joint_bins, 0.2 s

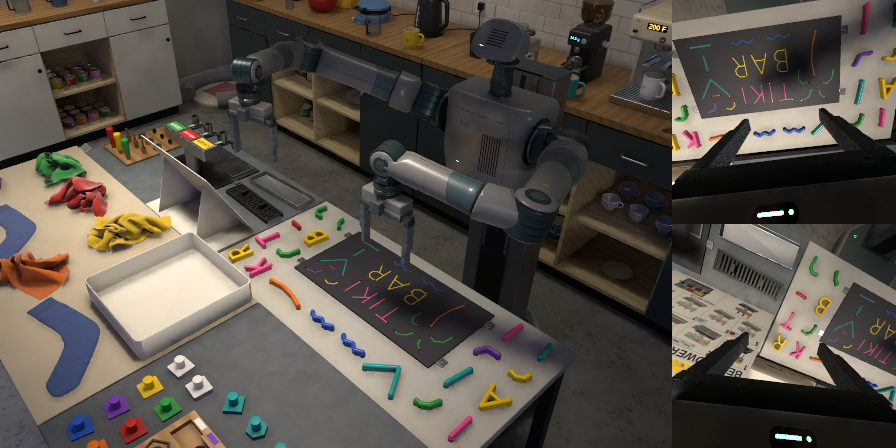R joints 123 58 -111 86 -74 98 -170, 605 -473 318, 0 0 -100, -26 97 0, 128. L joints 96 23 -81 96 -83 101 -105, 599 63 247, 0 0 -100, 0 100 0, 128. Torso joints 639. Base. Camera 1512 881 1171, -55 -61 -57, -73 68 -1

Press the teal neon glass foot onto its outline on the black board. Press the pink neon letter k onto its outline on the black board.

128 127 128 128 127 127 126 255 128 128 128 128 128 128 128 255 128 131 133 126
